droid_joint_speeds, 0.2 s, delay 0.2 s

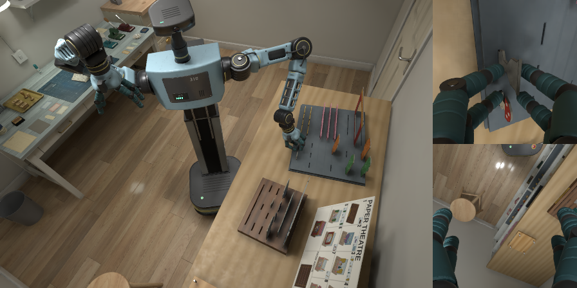R joints -21 147 64 81 -37 115 136, 367 -184 630, 0 0 -100, 0 100 0, 112, tips 19 -66 131, 19 66 131, -19 66 131, -19 -66 131. L joints 72 107 -126 128 -153 54 118, 236 490 57, 16 36 -92, 36 85 39, 15, tips 19 23 131, 19 -8 131, -19 -10 131, -19 23 131. Torso joints 830. Base. Camera 998 146 1162, -61 -5 -79, 8 99 -13

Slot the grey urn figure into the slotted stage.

[0.01, -0.01, 0.00, 0.01, 0.00, 0.00, 0.00, 0.00, 0.000, 0.000, 0.000, 0.000, 0.000, 0.000, 0.000, 0.000, 0.000, 0.000, 0.000, 0.000, 0.00, 0.01, 0.00, 0.01, -0.01, 0.00, 0.00, 0.98, 0.000, -0.030, 0.000, 0.000, 0.034, -0.015, 0.000, 0.000, 0.000, 0.000, 0.000, 0.000, 0.000, 0.000, 0.000, 0.00]
